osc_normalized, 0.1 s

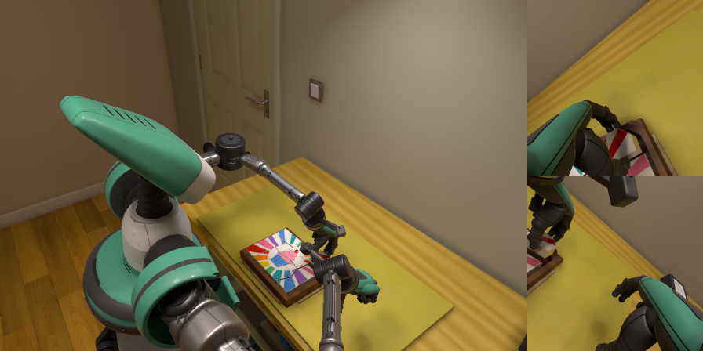R 430 -219 141, 0 -1 -100, 98 18 0, 75, tips 15 2 124, 24 92 125, 6 91 125, -10 41 65, -22 39 59. L 476 -11 96, -23 -4 -97, -93 -27 23, 44, tips 15 -17 125, 24 -75 125, 7 -76 125, -10 -41 60, -22 -40 55. Base. Camera -35 -703 947, 35 76 -55, 90 -43 -2

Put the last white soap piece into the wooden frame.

[0.000, 0.000, 0.000, 0.000, 0.000, 0.000, -0.56, 0.000, 0.000, 0.000, 0.000, 0.000, 0.000, 0.000, 0.000, 0.000, 0.000, 0.000, 0.000, 0.000, 0.000, 0.000, 0.003, 0.003, -0.033, -0.008, -0.001, -0.011, 0.39, 0.000, 0.000, 0.000, 0.000, 0.000, 0.000, 0.000, 0.000, 0.000, 0.000, 0.000, 0.000, 0.000, 0.000, 0.000, 0.000, 0.000, 0.000]
